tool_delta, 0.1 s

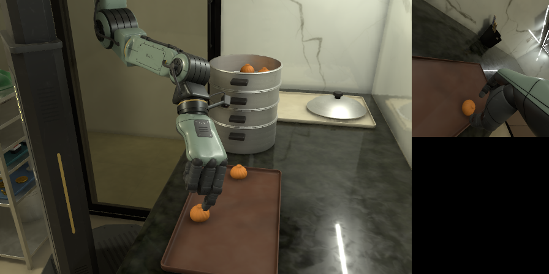R -14 456 664, -20 98 -10, 40 -1 -92, 30, tips 20 22 149, 20 90 150, 8 52 90, -13 49 80. Base. Camera 1336, 0 44 90, 100 0 0

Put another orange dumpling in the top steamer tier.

R500501502499500501499t500499500i500501500m500500500r500500500 B500500500
